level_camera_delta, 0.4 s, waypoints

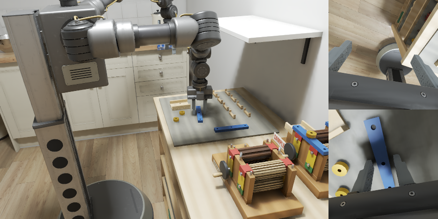R 138 546 1021, 0 100 0, 100 0 -5, 38. L 19 355 1443, 0 100 0, 32 0 -95, 110. Base. Camera 575, -2 46 89, 100 5 0

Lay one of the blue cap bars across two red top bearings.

R500504500500498500462 L500500500 B500500500
